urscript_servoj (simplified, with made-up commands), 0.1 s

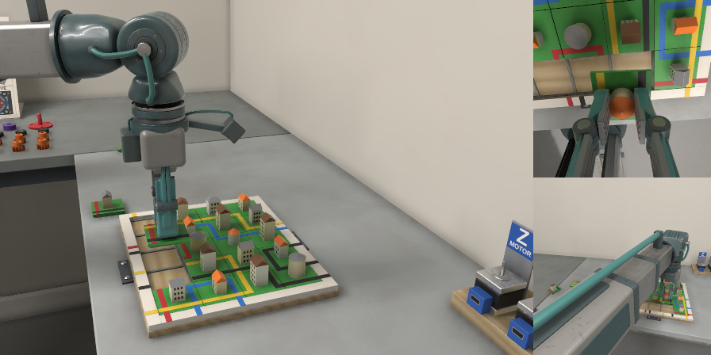R joints 24 94 79 79 0 -94 -21, 616 -246 95, 0 0 -100, -5 -100 0, 22. Torso joints 594. Base. Camera 522 -851 404, 34 86 -38, 93 -35 2
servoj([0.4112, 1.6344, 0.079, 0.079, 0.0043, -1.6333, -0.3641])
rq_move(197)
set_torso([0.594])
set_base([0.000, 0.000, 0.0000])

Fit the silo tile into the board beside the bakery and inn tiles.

servoj([0.4312, 1.5844, 0.080, 0.080, 0.0038, -1.5870, -0.4340])
rq_move(255)
